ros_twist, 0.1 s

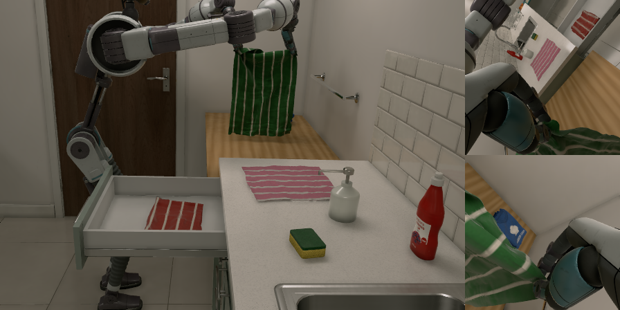R 885 108 1282, 33 -8 -94, 18 98 -2, 0, tips 23 50 152, 30 70 154, 6 70 153. L 612 154 1292, 39 -9 -92, 17 99 -3, 0, tips 21 -51 151, 29 -70 154, 6 -67 153. Base. Camera 95 -2014 1503, 22 92 -33, 98 -22 5

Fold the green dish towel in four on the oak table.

right_twist: {linear: {x: -0.016, y: -0.010, z: -0.102}, angular: {x: 0.01, y: 0.05, z: 0.00}}
right_gripper: {position: 0.000}
right_thumb: {thumb_x: 0.000, thumb_y: 0.000, thumb_z: 0.000}
right_index: {index_x: 0.000, index_y: 0.000, index_z: 0.000}
right_middle: {middle_x: 0.000, middle_y: 0.000, middle_z: 0.000}
left_twist: {linear: {x: -0.014, y: -0.011, z: -0.051}, angular: {x: 0.04, y: 0.12, z: 0.01}}
left_gripper: {position: 0.000}
left_thumb: {thumb_x: 0.000, thumb_y: 0.000, thumb_z: 0.000}
left_index: {index_x: 0.000, index_y: 0.000, index_z: 0.000}
left_middle: {middle_x: 0.000, middle_y: 0.000, middle_z: 0.000}
cmd_vel: {linear: {x: 0.000, y: 0.000}, angular: {z: 0.00}}
